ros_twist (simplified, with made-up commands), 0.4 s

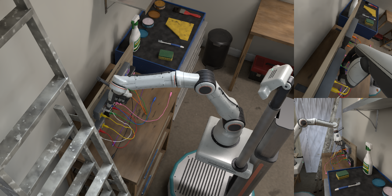R 725 172 199, 25 32 -91, -2 -94 -34, 1, tips 25 50 155, 26 80 158, 9 64 90, -14 61 80, -32 59 72. Base. Camera 176 1174 1737, 20 -58 -79, -92 -38 5

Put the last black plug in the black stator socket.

twist: {linear: {x: -0.122, y: 0.012, z: 0.037}, angular: {x: -0.07, y: -0.03, z: 0.15}}
gripper: {position: 0.007}
thumb: {thumb_x: -0.001, thumb_y: 0.001, thumb_z: -0.002}
index: {index_x: 0.000, index_y: 0.005, index_z: -0.003}
middle: {middle_x: -0.003, middle_y: -0.003, middle_z: 0.032}
ring: {ring_x: 0.001, ring_y: -0.012, ring_z: 0.028}
little: {little_x: 0.003, little_y: -0.006, little_z: 0.021}
cmd_vel: {linear: {x: 0.000, y: 0.000}, angular: {z: 0.000}}
